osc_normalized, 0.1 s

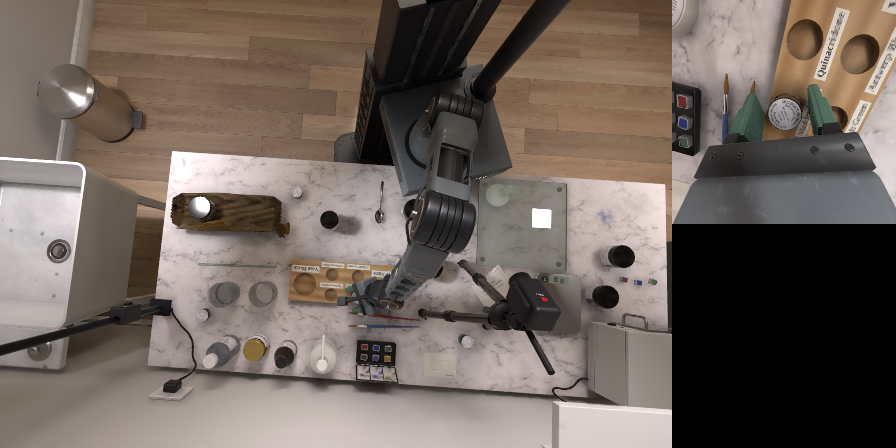R 436 -309 44, 5 -50 -86, -99 -11 0, 54. Base. Camera 312 -336 1175, -10 2 -100, 23 97 0

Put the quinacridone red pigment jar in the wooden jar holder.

[0.000, 0.000, 0.000, 0.000, 0.000, 0.000, -0.24, 0.000, 0.000, 0.000]
